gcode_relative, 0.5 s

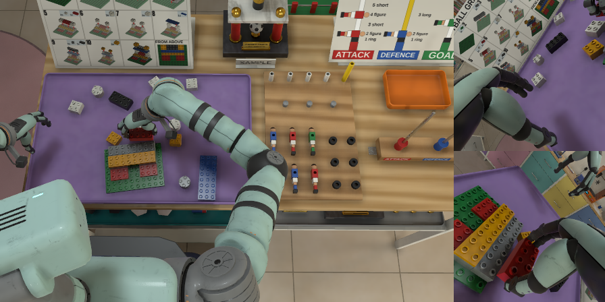R 465 -2 876, 0 0 -100, -7 100 0, 58, tips 13 5 104, 20 76 105, 5 76 105. L 431 250 923, 1 0 -100, -96 30 -1, 66, tips 13 0 105, 20 -79 105, 5 -79 106. Base. Camera 19 -237 1949, 35 0 -94, 1 -100 0

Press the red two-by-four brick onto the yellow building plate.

T1 G91 G1 X-23.7 Y31.9 Z-15.6 A-0.1 B-0.1 C4.8 S43.4
T2 G91 G1 X0.0 Y0.4 Z-0.1 A0.0 B0.0 C0.0 S66.5
